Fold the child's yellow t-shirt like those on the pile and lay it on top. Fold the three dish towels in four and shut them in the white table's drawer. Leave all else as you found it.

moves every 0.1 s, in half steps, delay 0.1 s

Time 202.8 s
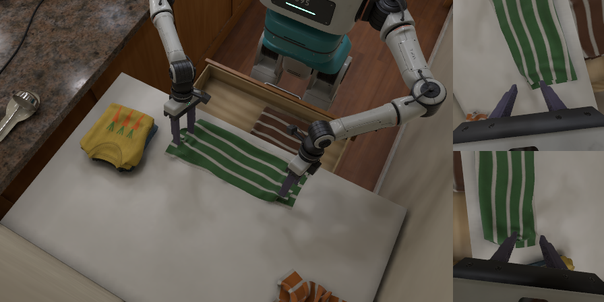C564 R464811414494595469435473429062e448740507 L549811370478595478569532565062e635735404

R522488483503536491500 L490488535495528489500e489482499
R523490480503536491500 L488492535495528491500
R527492479502534491500 L486492536495530491500
R527496479501534489500 L486496538495530491500
R527498479503534491500 L484496538495530491500
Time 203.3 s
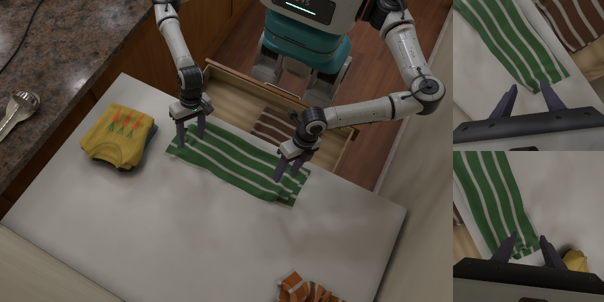C564 R471809409494596474412482455062e453739498 L545809380480596478587527541062e632732404

R528500481503534491500 L482498537495532489500
R529500479502536493500 L481500535497532489500
R531502478500536494500 L478502538497534490500
R533504478500536494500 L473504542497534490500
R535506477503536495500 L469506543497534490500
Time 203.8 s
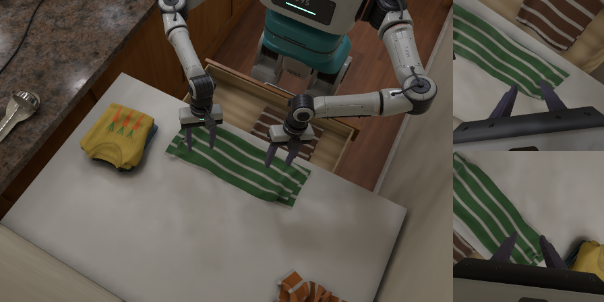C564 R479809403493597478401490488062e460740489 L539809391483597480598519510062e625731403

R536508474503534495500 L466508546497534490500
R540510473501536496500 L464510548495534489500
R542510473500536494500 L461510550495534489500
R542512473500534494500 L457512551497534490500
R546514472500536494500 L457516551497534490500e442496509
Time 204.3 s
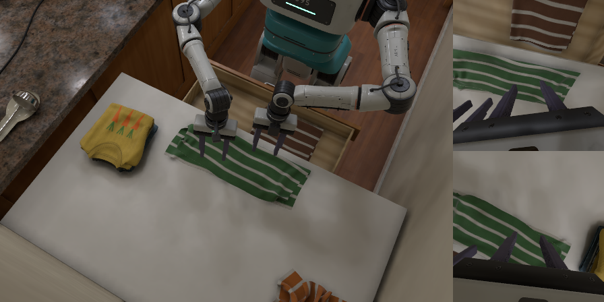C564 R490812395492598483403496522062e472741478 L529811404486597481597509477062e611731404

R548518471503536495500 L454518554497534490500
R546518472503534495500 L451516552497534490500
R537514476501526496500 L462514541496526493500
R524508482499516498500 L476510526497516497500
R512504490498508499500 L489504514499508498500
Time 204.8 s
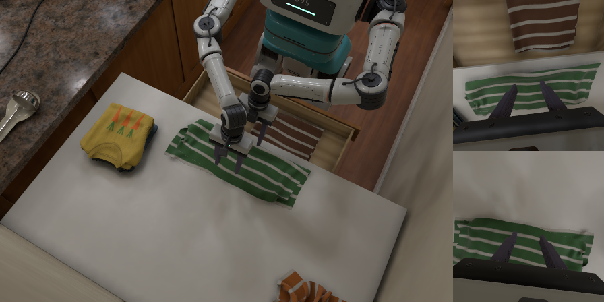C564 R501816388492599487412499548062e488744470 L518816416489598481587500452062e595732408

hold
L498500501
hold
R500502500
R500510500 L500510500
R498518499500498500500 L498520499500498500500
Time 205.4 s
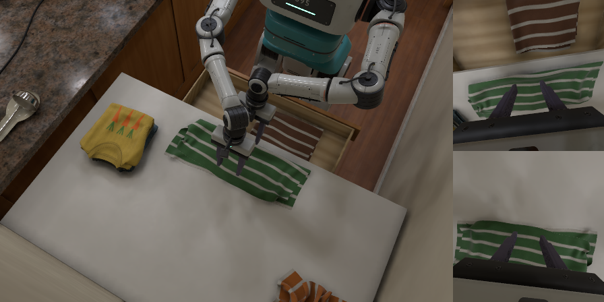C564 R502816388493599486413500549062e488744470 L518816417489598481587500451062e595732408

R499528498 L495530497
R499536498500498500500 L495536497501498502500
R499540496501496502500 L497540497501496502500
R499538496 L498538499
R499528498 L496528499500498500500
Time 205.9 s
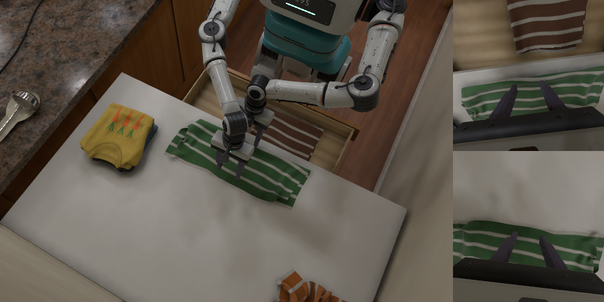C564 R501826387492599487412499547062e491749469 L517825416489598481588501453062e593738409

R499518498 L496518499
R498508499 L500510500
hold
hold
R500500500
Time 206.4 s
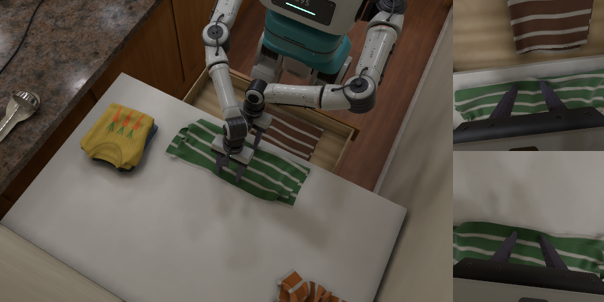C564 R501829387492599486412499547062e492750469 L516829416490598481588501453062e592739410

hold
R500504500 L499504498
R499508498 L499506498
R499510498500498500500 L500506500
R499510498 L500504500
L499504498
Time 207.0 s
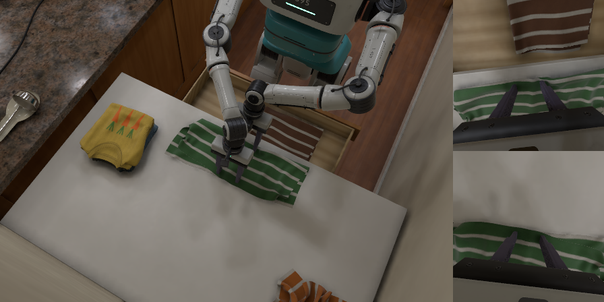C564 R501830387492599486411500546062e493751469 L516829416489598481589501453062e592740410

L499506498
L499508498
hold
hold
R500512500
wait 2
R500512500500500500497 L499510498500500500497
R500510500
hold
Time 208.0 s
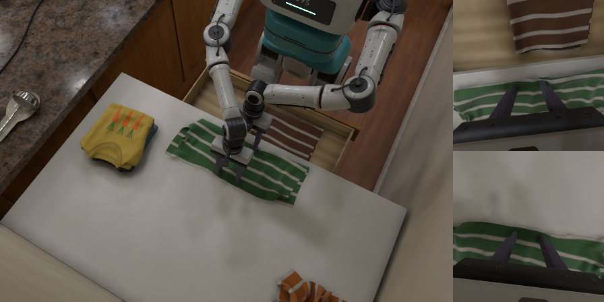C564 R501830387493599486411500546062e493751469 L516830416490598481589500454062e591740410

L499508498
R498512501502500499497 L499508498500500500497
hold
R498512501501500502497 L500510500500500500497
R498510501
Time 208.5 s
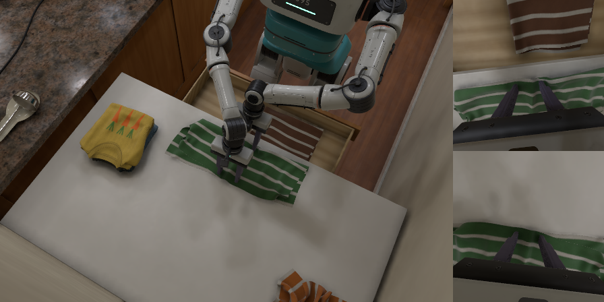C564 R501830387493599486411500546053e493751469 L516830416490598481589500454054e591740410

R498512501500500500497 L500510500500500500497
hold
R498510501502502499497 L502510499502500499497
hold
R500512500501500502497 L501510498500500500497
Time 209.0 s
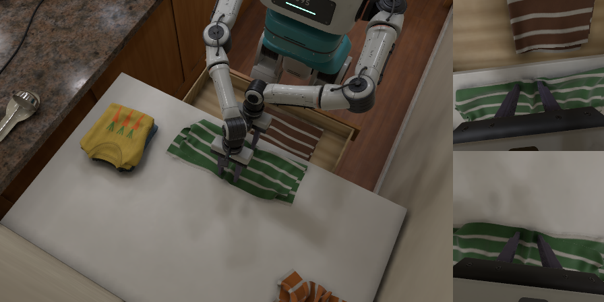C564 R501830387493599486411500547048e493751469 L516830416490598481589500454048e592740410

L499512498500500500500
R498512501500500500497 L500510500502500499497
hold
R499512502502500499497 L502510499500500500497
L502512499
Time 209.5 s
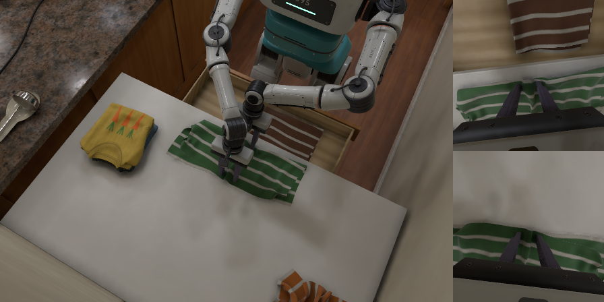C564 R501830387493599486411500546040e493751469 L516830416490598481589500454041e592740410

R498512501501500502497 L500512500500500500497
L500510500
R498512501502500499497 L502510499502500499497
hold
R499512502500500500497 L502510499502500499497
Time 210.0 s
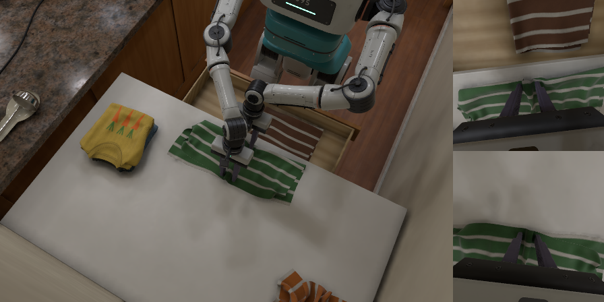C564 R501830386493599486411500546035e494751469 L516830416489598481589500454035e592740410

hold
R499512502501500502497 L500510500500500500497
hold
R500512500502500499497 L500510500500500500497
hold
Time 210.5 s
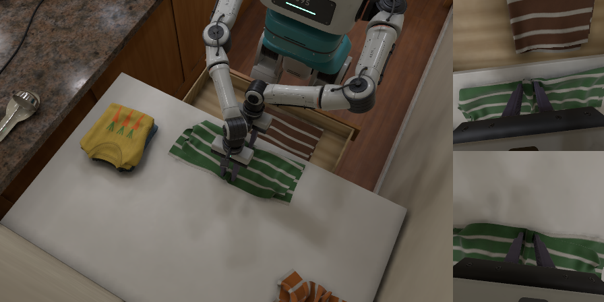C564 R501830386492599485411500546028e493751469 L516830415489597480589500454028e592740410

R499512502502500499497 L500510500502500499497
hold
R498514501500500500497 L500510500500500500497
hold
R498512501501500502497 L502510499502500499497
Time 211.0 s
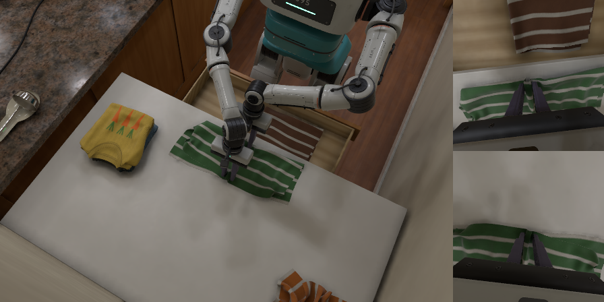C564 R501830387493599486411500546023e493751469 L516830415489597480589500454023e591740410

hold
R498512501502500499497 L500510500500500500497
hold
R501512502500500500497 L500512500502500499497
hold
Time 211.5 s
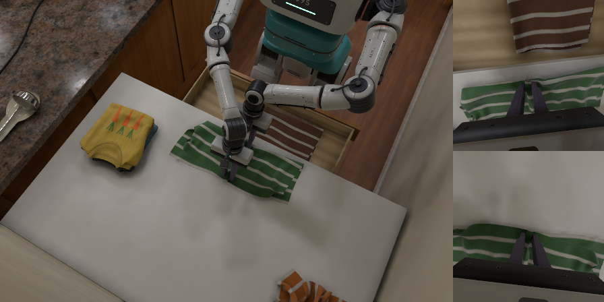C564 R501830387493599486411500546017e493751469 L516830415489597480589501454016e592740410

R498514501500500500497 L502512499500500500497
hold
R500512500502502499497 L502510501502500499497
L502512501
R500512500500500500497 L500512500502500499497
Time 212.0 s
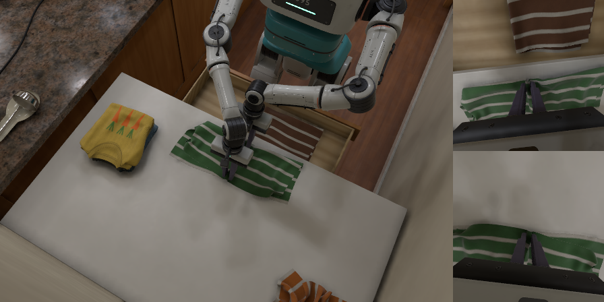C564 R501830387492599486412500547014e494751469 L516830415489598481589501454013e592740410

hold
R500512500500500500497 L501512502500500500497
hold
hold
R502512499502500499494 L500512500502500499495
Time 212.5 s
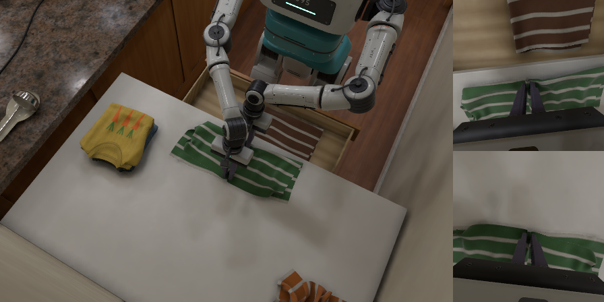C564 R501830387492599486411499547012e493751469 L516830415489597480589501454010e592740410

R502512499502500499494 L501512502502500499495
L502512501
hold
R502510499
hold
R502510499499500498500
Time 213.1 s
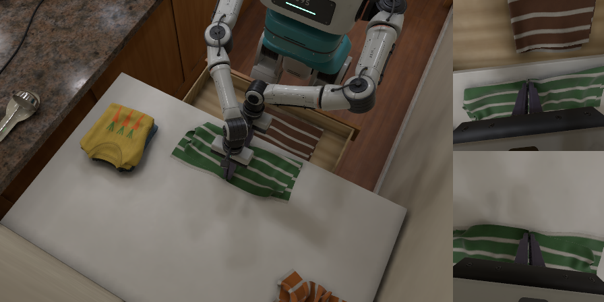C564 R501830387492599487412499547005e494751469 L516830415489597480589501454004e592740410

hold
hold
R502494499 L502494501501502498500
R502472499 L502474501
R500446500 L500446500
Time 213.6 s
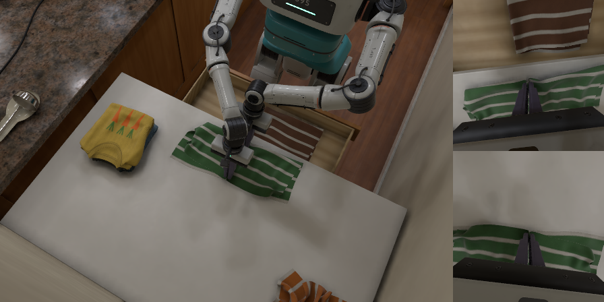C564 R501827387492599486412500547004e492749469 L516827415490598481588500453004e592738409

R499430502 L500430500
R500426500 L498426501
R499428498501498498500 L498426501501500498500
R500426500499498498500 L500424500
R501422502 L500422500499500498500
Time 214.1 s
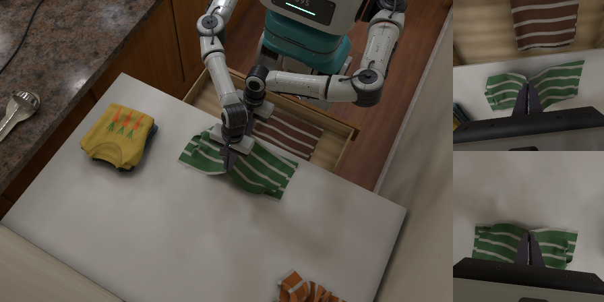C564 R501807387493599486411501546004e487739469 L516806415490598481588500453004e594728409

R502418501499500498500 L502418501497502497500
R504416501 L504416501
R507418502498500499500 L507418502498500499500
R509422503498500499500 L509424502
R509436503498500499500 L509436503499500496500
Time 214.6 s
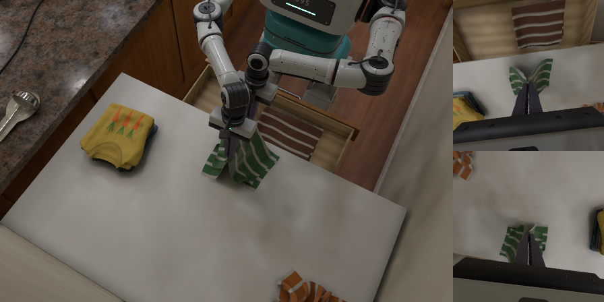C564 R502784387495599484411503546004e487727470 L517784416491597479588498453004e596716410

R511450503499500496500 L511450503
R523464506500500494500 L523464506500500494500
R538472509501500489500 L538472509501500489500
R556478512501500489500 L553476511500500487500
R567480515501500489500 L569480515500498487500e534478496
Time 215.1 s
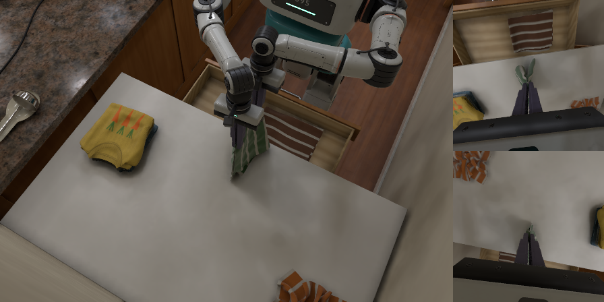C564 R511773389502599484412509546004e487723470 L526773418499598479588491453004e599710411

R580482517502500487500 L582482517500498487500e546478494
R587486520502500487500 L587486518500500487500e552484493
R585490518501500489500 L585490518502500487500
R581494519501500489500 L583492519502500487500
R580498522502500487500 L581496519502500487500e546486501
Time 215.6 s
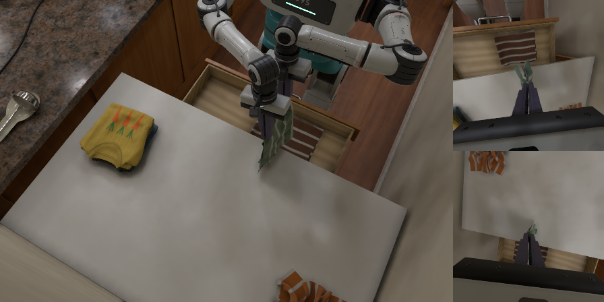C564 R534770394512598485413518546004e491723469 L549769423509597479586482453004e613706409

R578500524502498487500 L580500522502498487500e546474507
R581502528502498487500 L583502525502498487500e548476508
R584504529501498489500 L586504528502498487500
R586506528501498489500 L586506530502498487500
R584506529502500487500 L586506528502498487500
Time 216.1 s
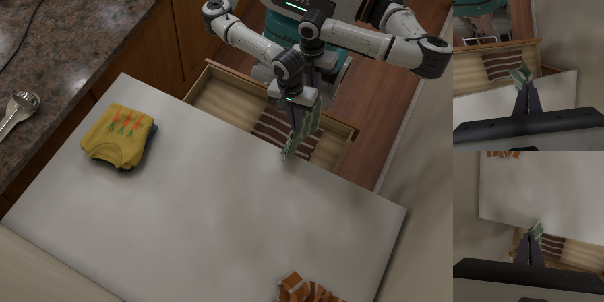C564 R557770402523596486415527545004e495725467 L573770430521596481584473454004e627702411

R580508528502500487500 L579508526503498489500e546496507
R571510527501498489500 L574510524503498489500e543482516
R561512521501498489500 L562510519502500487500e529486512
R548514515503498489500 L548512515502500487500e516498504
R533522505502498491500 L533520507501498489500
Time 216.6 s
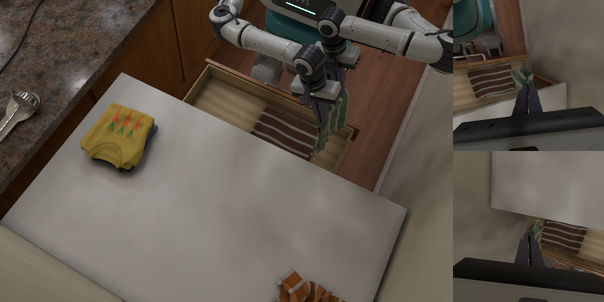C564 R576773408533593488418535545004e500730465 L592773435531593482581464454004e637700413

R523530499500500494500 L521532500500498494500
R514552498 L514554498
R510570497499500498500 L510570499
R506564498 L508562500
R500544500 L502544499
